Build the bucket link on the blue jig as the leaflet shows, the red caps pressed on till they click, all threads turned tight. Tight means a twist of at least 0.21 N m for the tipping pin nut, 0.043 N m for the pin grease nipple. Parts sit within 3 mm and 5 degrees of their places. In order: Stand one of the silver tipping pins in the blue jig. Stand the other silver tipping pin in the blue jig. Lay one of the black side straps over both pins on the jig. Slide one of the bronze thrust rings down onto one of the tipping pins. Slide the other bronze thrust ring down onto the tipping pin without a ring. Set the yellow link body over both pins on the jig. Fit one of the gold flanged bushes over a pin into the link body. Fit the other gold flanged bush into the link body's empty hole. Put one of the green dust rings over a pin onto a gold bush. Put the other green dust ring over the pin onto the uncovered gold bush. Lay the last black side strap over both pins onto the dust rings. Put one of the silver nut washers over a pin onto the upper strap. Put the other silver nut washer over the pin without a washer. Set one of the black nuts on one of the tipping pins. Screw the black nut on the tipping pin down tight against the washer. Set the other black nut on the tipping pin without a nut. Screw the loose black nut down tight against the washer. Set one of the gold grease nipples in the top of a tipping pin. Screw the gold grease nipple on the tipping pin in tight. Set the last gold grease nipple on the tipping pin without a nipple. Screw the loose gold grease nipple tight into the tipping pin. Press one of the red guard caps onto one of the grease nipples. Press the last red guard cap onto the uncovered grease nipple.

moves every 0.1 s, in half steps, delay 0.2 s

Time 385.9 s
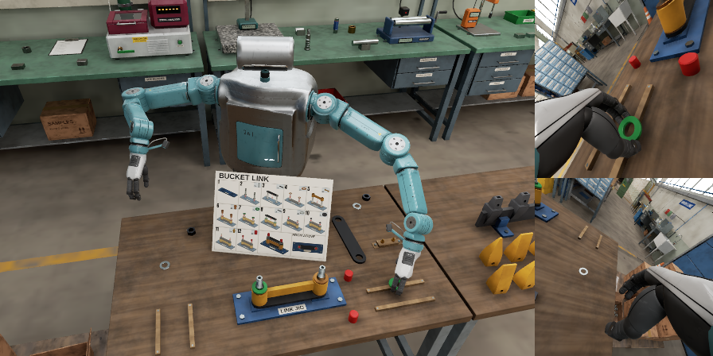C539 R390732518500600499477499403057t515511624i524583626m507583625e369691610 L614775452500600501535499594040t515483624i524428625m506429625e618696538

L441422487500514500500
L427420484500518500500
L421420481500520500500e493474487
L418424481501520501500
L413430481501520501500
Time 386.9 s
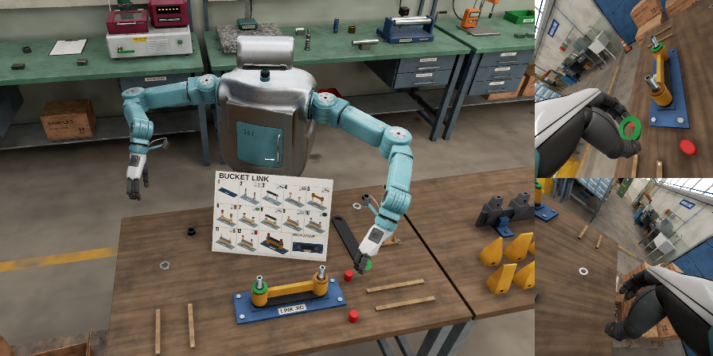C539 R390732518500600499477499403057t515511624i524583626m507583625e369691610 L574740444500600501564499577040t515483624i524428625m506429625e611687529

L413488481500520500500e450492456
L427494484500516500500e456494465
L448496489499512501500
L466498494499508501500
L486500497500504500500
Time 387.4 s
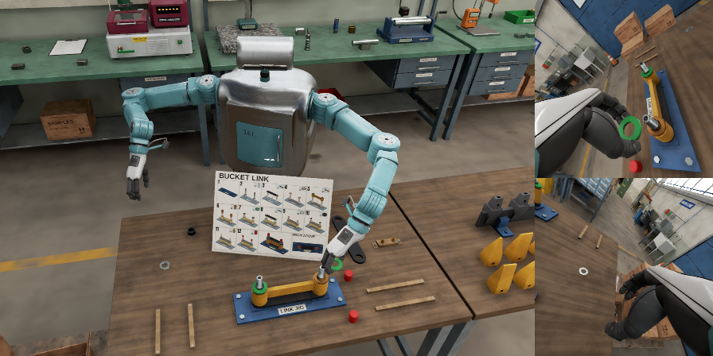C539 R390732518500600500477499403057t515511624i524583626m507583625e369691610 L553736440500600501576499565040t515483624i524428625m506429625e599686519

hold
hold
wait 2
L493510510
L485520517501500501500
L485532519
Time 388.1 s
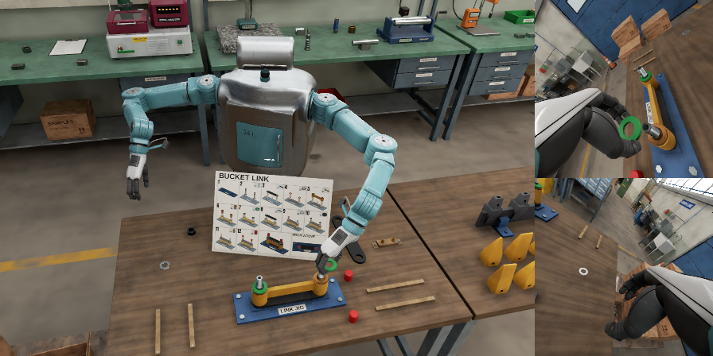C539 R390732518500600499477499403057t515511624i524583626m507583625e369691610 L551736439500600501577499564040t515483624i524428625m506429625e598687518

L487538515501500504500
L493544510
L497544503
L500538500
L500528500
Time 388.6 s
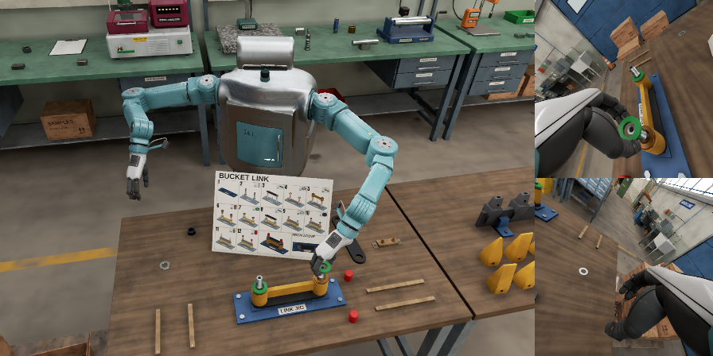C539 R390732518500600499477499403057t515511624i524583626m507583625e369691610 L548746443498600502577500564040t515483624i524428625m506429625e599691519

L500514500
L500506500
hold
hold
L497500497506500492500
